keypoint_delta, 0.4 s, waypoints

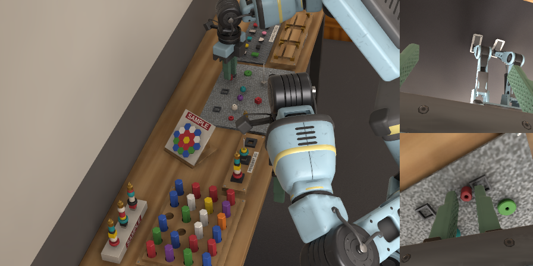R 31 1188 1626, 0 100 -1, 54 1 84, 22. L 124 947 944, 0 100 0, 30 0 95, 110. Base. Camera 2040, -3 66 75, 100 5 0

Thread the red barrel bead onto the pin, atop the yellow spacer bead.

R500503500506500510494500490 L500500500 B500500500
